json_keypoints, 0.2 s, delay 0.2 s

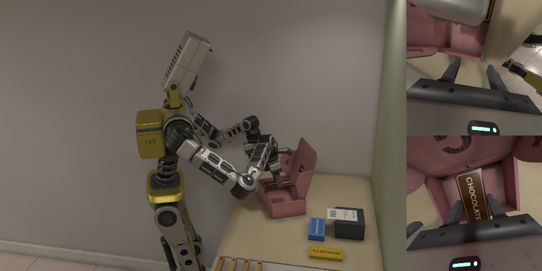R 472 -73 918, 25 1 -97, 5 -100 0, 56. L 417 44 946, 17 -17 -97, -99 -3 -16, 60. Base. Camera 47 -1762 1897, 6 92 -39, 99 -9 -6
{"right": {"points": [441.2, -74.5, 1034.2, 469.5, -35.5, 917.9, 473.5, -111.3, 918.3]}, "left": {"points": [397.2, 63.9, 1062.9, 377.5, 42.6, 939.7, 456.8, 44.7, 952.9]}, "base": [0.0, 0.0, 0.000]}

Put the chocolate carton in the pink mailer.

{"right": {"points": [457.7, -69.1, 971.4, 486.6, -30.6, 855.5, 490.4, -104.4, 855.5]}, "left": {"points": [397.1, 63.8, 1062.8, 377.4, 42.5, 939.6, 456.7, 44.5, 952.8]}, "base": [-0.2, 0.0, 0.000]}
